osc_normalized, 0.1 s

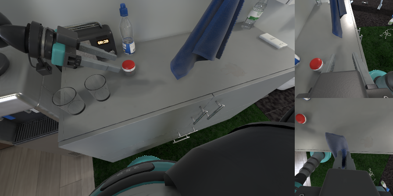R 407 -376 1253, 3 -2 -100, -5 -100 2, 7. L 363 -19 1065, 1 -82 -58, -100 -1 0, 42. Camera 75 -23 1299, 51 -18 -84, -33 -94 0

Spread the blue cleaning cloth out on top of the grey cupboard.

[0.001, 0.125, 0.079, 0.000, 0.000, 0.000, 0.85, 0.002, 0.006, 0.000, 0.000, 0.000, 0.000, -0.05]
